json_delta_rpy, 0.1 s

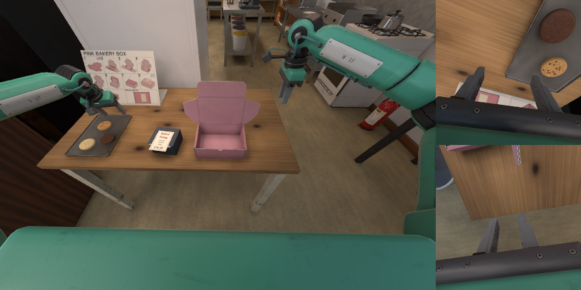R 634 -242 250, -1 -6 -100, 100 -1 -1, 30. L 670 504 135, 32 4 -95, -18 98 -2, 74. Base. Camera 131 3 577, 62 1 -78, 2 -100 0

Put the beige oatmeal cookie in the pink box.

{"left": {"position": {"x": 4.2, "y": 16.1, "z": -7.5}, "rotation": {"roll": -0.2, "pitch": 0.5, "yaw": 0.1}, "grip": 0.70}}
